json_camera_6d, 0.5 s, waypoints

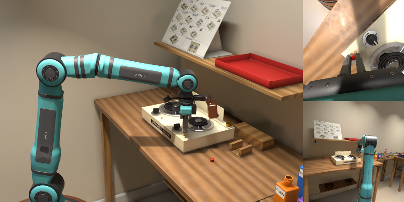R 147 123 1602, 0 93 37, 7 -37 93, 15. Base. Camera 826, -1 -93 -38
{"arm": {"position": [0.147, 0.123, 1.602], "rotation": [-0.998, -0.025, 0.064, 0.069, -0.373, 0.925], "gripper": 0.015}, "base": [0.000, 0.000, 0.000]}

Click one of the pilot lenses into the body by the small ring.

{"arm": {"position": [0.143, 0.127, 1.613], "rotation": [-0.999, -0.015, 0.044, 0.046, -0.378, 0.925], "gripper": 0.000}, "base": [0.000, 0.000, 0.000]}
